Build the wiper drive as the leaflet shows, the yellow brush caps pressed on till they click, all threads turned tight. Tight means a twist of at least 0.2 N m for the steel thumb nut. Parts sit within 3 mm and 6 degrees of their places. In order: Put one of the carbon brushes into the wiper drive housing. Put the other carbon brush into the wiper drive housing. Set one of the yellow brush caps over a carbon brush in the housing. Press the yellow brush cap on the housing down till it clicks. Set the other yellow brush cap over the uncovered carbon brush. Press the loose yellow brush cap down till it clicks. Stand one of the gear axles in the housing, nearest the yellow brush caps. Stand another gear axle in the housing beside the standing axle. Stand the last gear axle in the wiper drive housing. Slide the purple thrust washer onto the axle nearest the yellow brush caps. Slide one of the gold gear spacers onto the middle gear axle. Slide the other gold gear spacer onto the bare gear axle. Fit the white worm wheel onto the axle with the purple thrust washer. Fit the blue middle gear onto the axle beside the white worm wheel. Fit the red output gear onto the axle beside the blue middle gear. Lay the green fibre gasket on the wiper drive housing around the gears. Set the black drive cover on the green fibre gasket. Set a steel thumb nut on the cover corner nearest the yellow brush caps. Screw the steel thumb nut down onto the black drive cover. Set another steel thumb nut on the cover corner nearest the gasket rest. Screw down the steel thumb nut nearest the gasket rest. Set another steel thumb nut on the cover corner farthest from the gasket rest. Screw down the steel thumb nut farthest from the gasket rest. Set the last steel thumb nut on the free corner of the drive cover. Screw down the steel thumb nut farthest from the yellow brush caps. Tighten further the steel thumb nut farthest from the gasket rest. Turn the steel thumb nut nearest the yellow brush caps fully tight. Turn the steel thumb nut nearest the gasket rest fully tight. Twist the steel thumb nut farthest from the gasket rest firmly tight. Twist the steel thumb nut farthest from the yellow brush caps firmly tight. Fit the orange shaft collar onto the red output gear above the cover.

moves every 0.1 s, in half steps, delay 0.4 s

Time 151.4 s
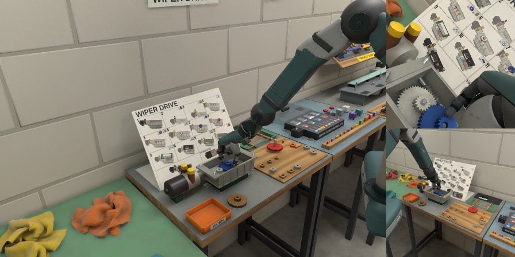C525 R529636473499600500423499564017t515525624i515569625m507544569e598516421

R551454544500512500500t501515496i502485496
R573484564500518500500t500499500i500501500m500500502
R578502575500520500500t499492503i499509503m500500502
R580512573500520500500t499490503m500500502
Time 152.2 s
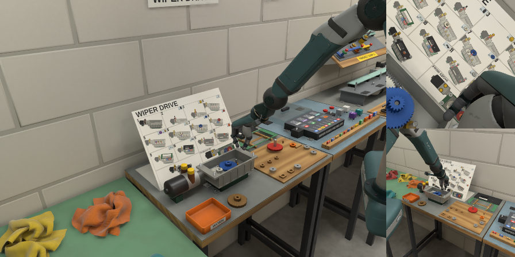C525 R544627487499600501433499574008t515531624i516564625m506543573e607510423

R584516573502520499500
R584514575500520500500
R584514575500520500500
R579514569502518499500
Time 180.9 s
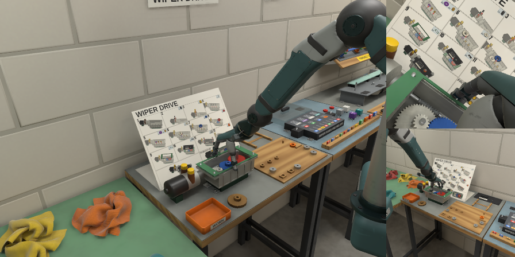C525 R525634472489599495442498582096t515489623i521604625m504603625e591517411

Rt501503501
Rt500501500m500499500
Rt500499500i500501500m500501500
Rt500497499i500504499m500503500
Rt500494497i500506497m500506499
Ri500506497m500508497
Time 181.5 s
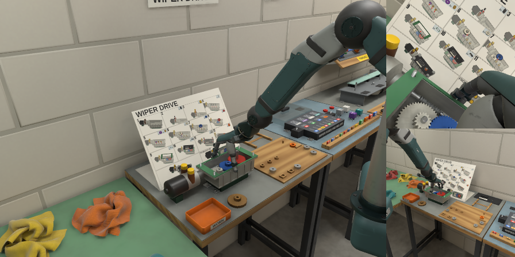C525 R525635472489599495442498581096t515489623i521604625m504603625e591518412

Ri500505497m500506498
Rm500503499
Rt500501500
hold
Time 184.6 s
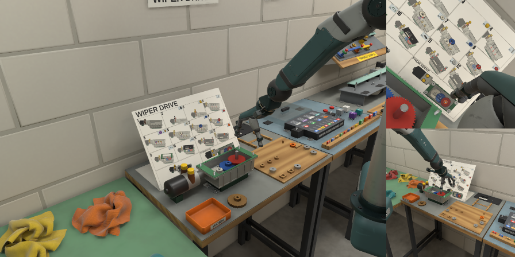C525 R549620488500600500444500583096t515486622i521605625m504608624e604508412

B506500501
B517500503
B530500505
B542500507
B552500509
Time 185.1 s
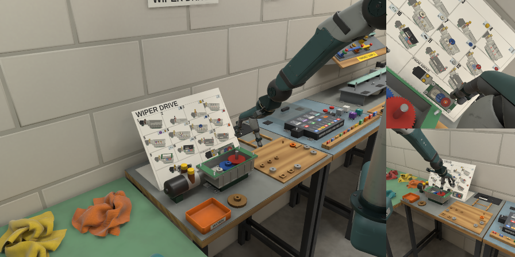C525 R549620488500600500444500583096t515488623i521604625m504607625e604508412

B559501511
B564501511
B567501510
B567501510
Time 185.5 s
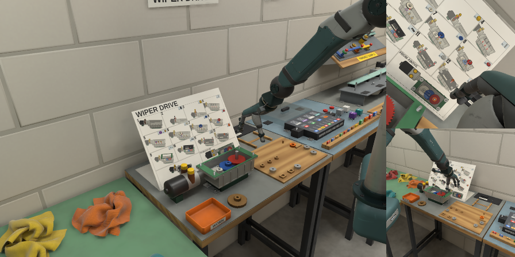C525 R554620498500600500443500582096t515488623i521604625m504607625e609508421

B565501511
B560500509
B553500507
B543500508
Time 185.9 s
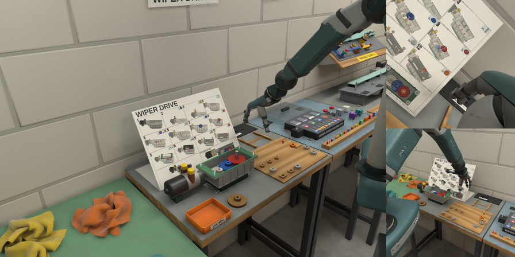C525 R563620519500600500440500580096t515488623i521604625m504607625e620508443

R499498496 B533500507
B520500504
hold
hold
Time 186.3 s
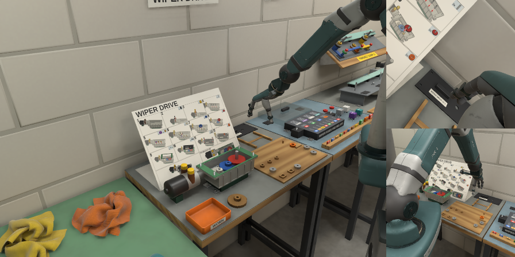C525 R571621538500600499438501579096t515488623i521604625m504607625e631508465

B500500500
Rt500510501i500495500m500494500
R497504507t500516501i500488500m500488500
R493506507t500515501i500490500m500488500
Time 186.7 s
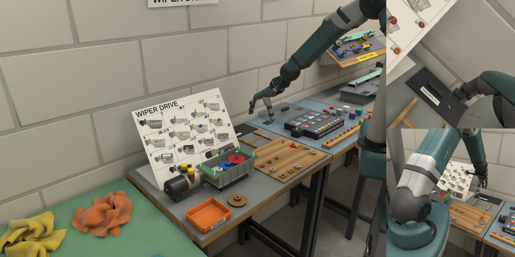C525 R573620543500600499438501578096t515488623i521604625m504607625e634508473

R490508507t500512500i500493499m500488500
R493508510t500513500i500492499m500488500
R494508512t500513500i500489500m500488500
R493508510t500512500i500489500m500488500
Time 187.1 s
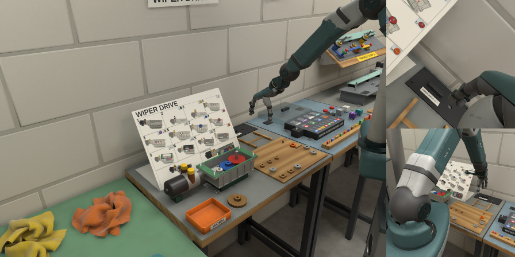C525 R572621544500600499438500578081t515500624i521594627m504598625e634508473

R491508509t500510500i500488500m500488500
R490508510t500509500i500488500m500488500
R491510509t500501500i500494500m500495500
R488510514t500501500
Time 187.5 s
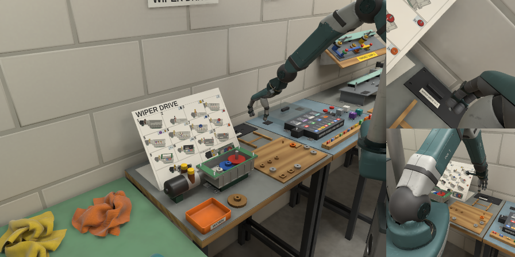C525 R571622546500600499438501578057t515513624i521585625m504585625e633511475

R473524531t500503500i500495500m500495500
R456542551
R447554563t500502500i500497500m500499500
R445554564501500502500t500503499i500497499m500499499
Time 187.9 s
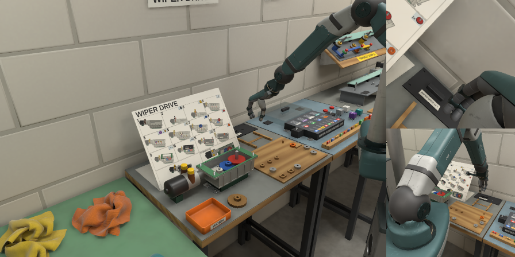C525 R569624548500600499437501578034t515523624i521571626m504572625e631513476

R447552563t500501500i500499500m500499500
R447550563t500501500
R452546557i500501500
R459538546
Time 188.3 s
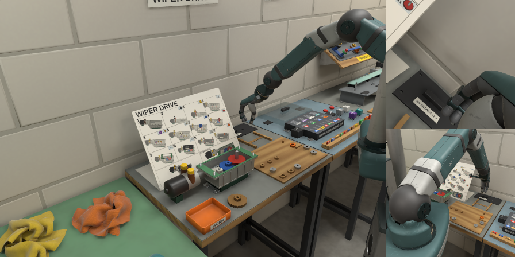C525 R559633559500600499437501578028t515525625i521567626m504568625e626525483

R477520526
hold
hold
R500498500
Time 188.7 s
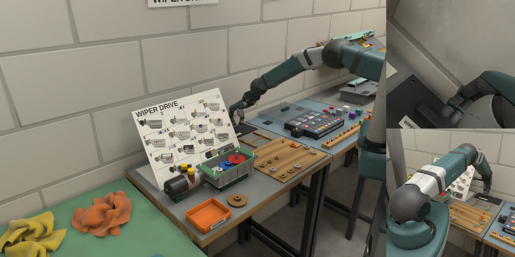C525 R549643571500600499437501578025t515527624i521566625m504567625e620547490

hold
R500502500
R502512503
R503524505501502502500t500505500i500496500m500495500
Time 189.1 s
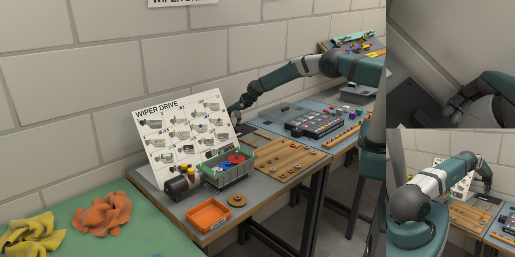C525 R547645573500600499437500578025t515527624i521567625m504567625e619555491

R503532505
R503530500t500505500i500496500m500495500
R502518499t500504500i500495500m500495500
Rt500504500m500495500
Rt500499500i500495500m500499500
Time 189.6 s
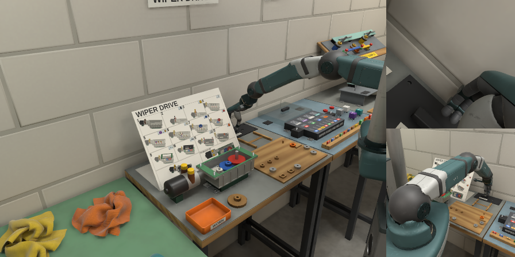C525 R547647574499600500438500578024t515528624i521566625m505566625e619557491

Rt500504499i500498499m500498499
Rt501512497i500494498m500496498
Rt502519493i499491496m500494497
R500498500t502521493i499489496m500493497
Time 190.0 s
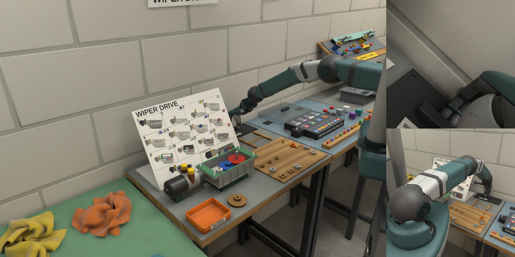C525 R548651574499600500438499579014t515532625i521561625m504560626e619560492

R500482500i499488496m500492497
R500466500
R500454500
R500458500
R501472502
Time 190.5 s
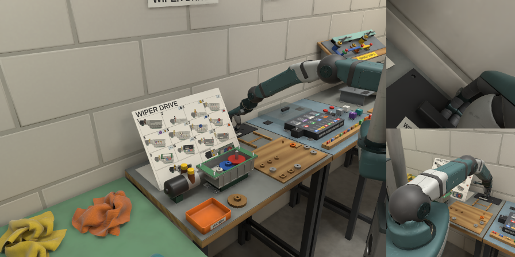C525 R548651574499600500438499579011t515534624i521559625m504560625e619560492

hold
R502496499
hold
hold
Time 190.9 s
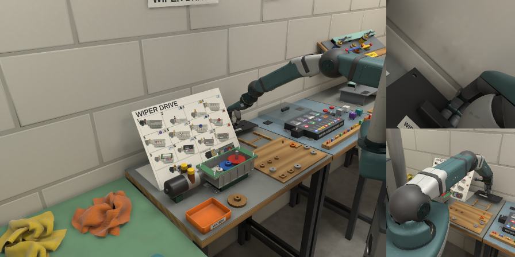C525 R547644574499600500438499579011t515534624i521559625m504559626e619554491

R508478494
R518456484
R538442463
R556444445502500499500
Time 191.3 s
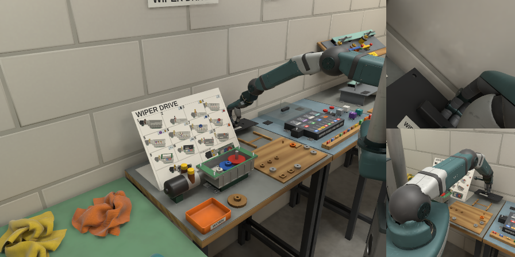C525 R548643574499600500438499579011t515534624i521559625m504559626e619553491

R567446435
R570450433
R570450433500498497500
R570450433
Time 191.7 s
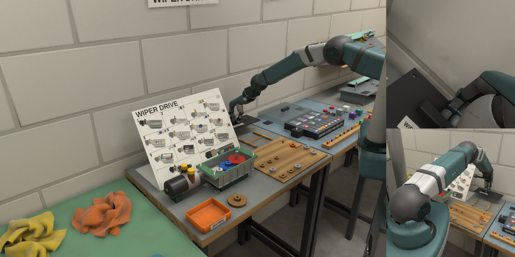C525 R551636570499600500438499579011t515534624i521559625m504559626e621542489

R565454436500500497500
R558460444
R536474464
R514490485
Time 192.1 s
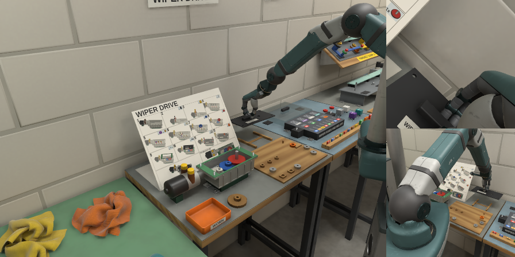C525 R565625556499600502438498578011t515534624i521559625m504559626e629519480

R502500499
hold
hold
hold
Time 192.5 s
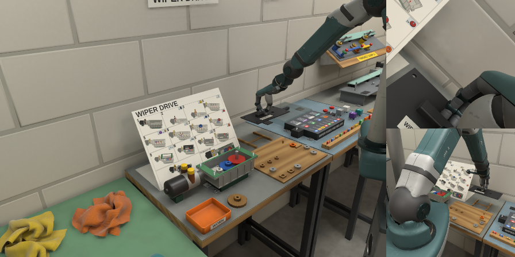C525 R576617545500600503438498578011t515534624i521559625m504559626e637506472

B498500500
B490500498
B480500496
Rt501519493 B468500494
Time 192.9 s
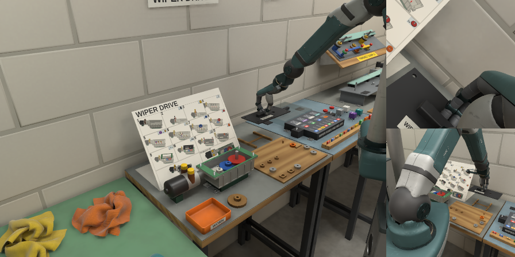C525 R576617545500600502438499578011t515534624i521559625m504559626e637506472

R499496496503500500500 B458500493
B449500491
B442501490
B437501489
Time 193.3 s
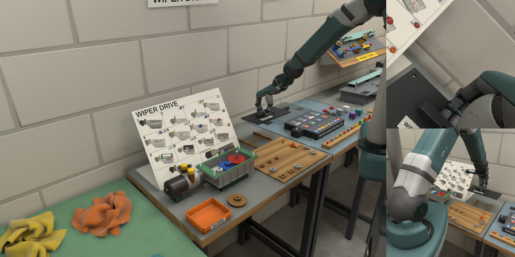C525 R575618543500600502438499579011t515534624i521559625m504559626e635506469

B433501489
B430501489
B429501488
B431501489
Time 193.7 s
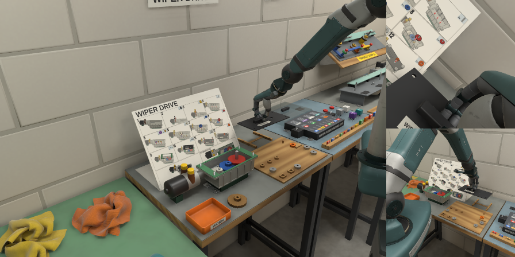C525 R569617526500600503440498580011t515534624i521559625m504559626e628506451

B435501490
B440500490
B446500492
R501500502 B453500492
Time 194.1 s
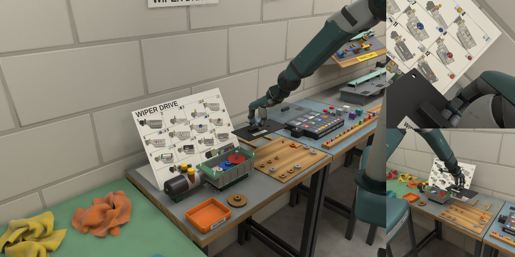C525 R560617504500600503443498582011t515534624i521559625m504559626e616506427

B463500492
B474500495
B485500497
hold
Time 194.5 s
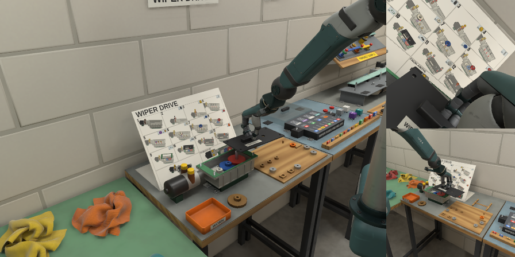C525 R550617484500600503445498583011t515534624i521559625m504559626e604506406

hold
hold
hold
hold
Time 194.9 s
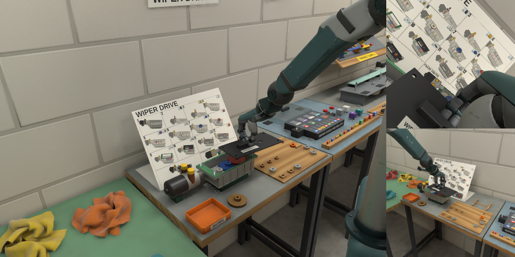C525 R546617476500600503446498584011t515534624i521559625m504559626e598506396

R477502495500496500500
R453508492500492500500
R431512486500488500500
R422514484501488502500
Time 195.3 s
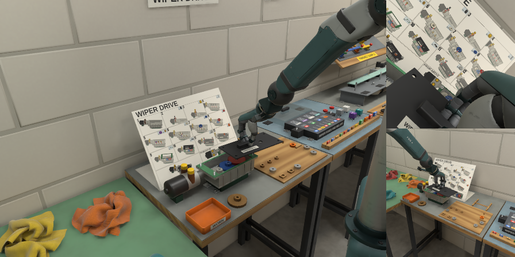C525 R546617476500600503446498584011t515534624i521559625m504559626e598506396

R428512485501488502500
R440510489501490502500
R465504493
hold
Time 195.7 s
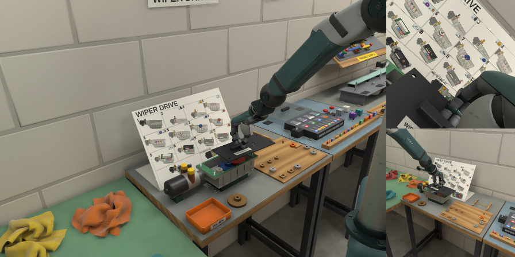C525 R540619475500600503443498582011t515534624i521559625m504559626e594508397

hold
Rt500518493m500491495
hold
hold
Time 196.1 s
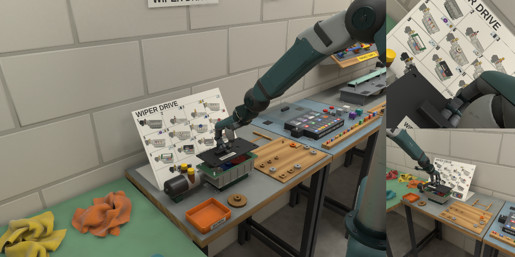C525 R525621472499600503437497578011t515534624i521559625m504560626e589513397

hold
Rm501492497
hold
hold
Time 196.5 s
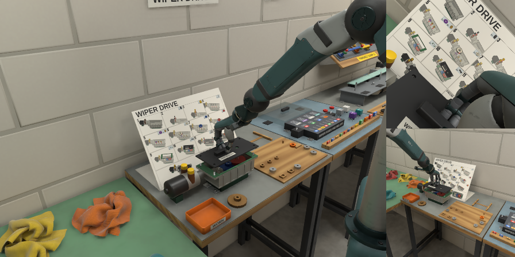C525 R525621472499600503437497578011t515533624i521559625m504559625e589513397

hold
R500502500497502500500
R500506500
R501510502
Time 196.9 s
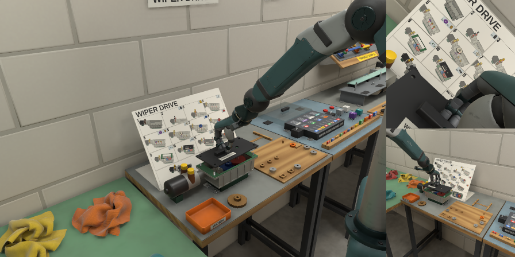C525 R525621472499600503437497578011t514533624i521559625m504559625e589513397

R501510502
R500510500
R502510499
R502510499
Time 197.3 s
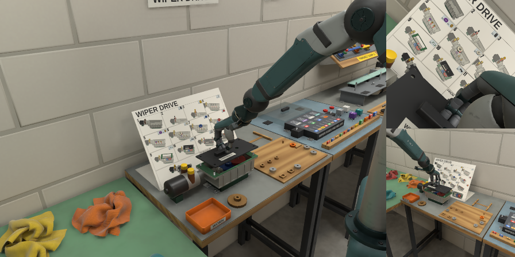C525 R525622472499600502438498578011t514533624i521559625m504559626e588513398

R502510499
R500510500
R500510500
R501510502
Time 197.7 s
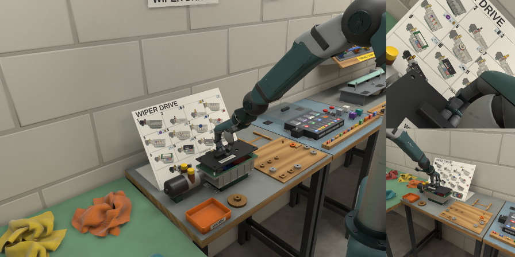C525 R525624472499600502438498578011t514533624i521559625m504559626e588514399

R503510500
R502510499
R500510500t502519494
R500510500
